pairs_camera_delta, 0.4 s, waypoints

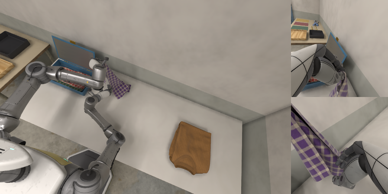R -347 -88 1201, -23 -53 82, 97 -10 21, 29, tips 15 28 134, 25 73 136, 7 73 135, -11 74 131. L -315 -249 1005, 21 -23 95, 89 44 -10, 0, tips 18 -46 133, 24 -59 135, 7 -52 135, -11 -51 131. Base. Camera 1982, 14 -47 -87

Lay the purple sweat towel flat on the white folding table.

R: position x=-11 y=-42 z=+22 grip=-1 thumb thumb_x=+0 thumb_y=+0 thumb_z=+0 ring ring_x=+0 ring_y=+0 ring_z=+0 | L: position x=+0 y=+0 z=+1 thumb thumb_x=+1 thumb_y=-16 thumb_z=-7 index index_x=-1 index_y=+9 index_z=-3 middle middle_x=+0 middle_y=+5 middle_z=-3 | base forward=+0 left=+0 turn_left=+0.0
